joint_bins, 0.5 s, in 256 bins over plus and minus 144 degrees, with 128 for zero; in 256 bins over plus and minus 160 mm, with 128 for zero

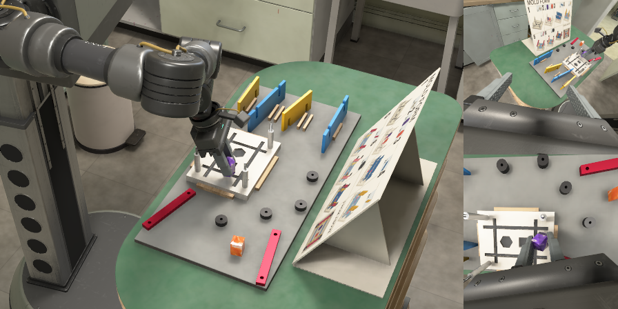R joints 98 19 -117 125 -69 -26 8, 467 -151 74, 32 2 -95, 8 -100 1, 26. L joints 50 74 -25 111 -67 21 -107, 510 370 295, 43 -68 -59, -85 -53 0, 110. Torso joints 807. Base. Camera 821 -1314 1246, -21 70 -68, 96 28 -1

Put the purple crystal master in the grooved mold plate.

126 120 130 122 131 129 117 0 128 128 128 128 128 128 128 255 129 128 128 128
